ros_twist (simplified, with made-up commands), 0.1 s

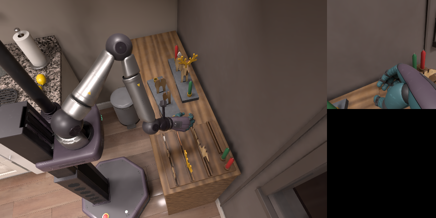R 564 58 201, 43 65 -63, 85 -53 3, 18, tips 15 30 124, 21 63 125, 4 63 125, -12 65 122, -28 67 109. Base. Camera 364 -481 1142, 8 54 -84, 98 -21 -4

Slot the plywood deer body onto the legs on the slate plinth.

twist: {linear: {x: 0.067, y: -0.222, z: -0.011}, angular: {x: -0.01, y: 0.02, z: 0.67}}
gripper: {position: 0.019}
thumb: {thumb_x: 0.000, thumb_y: 0.000, thumb_z: 0.000}
index: {index_x: 0.000, index_y: 0.000, index_z: 0.000}
middle: {middle_x: 0.000, middle_y: 0.000, middle_z: 0.000}
ring: {ring_x: 0.000, ring_y: 0.000, ring_z: 0.000}
little: {little_x: 0.000, little_y: 0.000, little_z: 0.000}
cmd_vel: {linear: {x: 0.000, y: 0.000}, angular: {z: 0.00}}
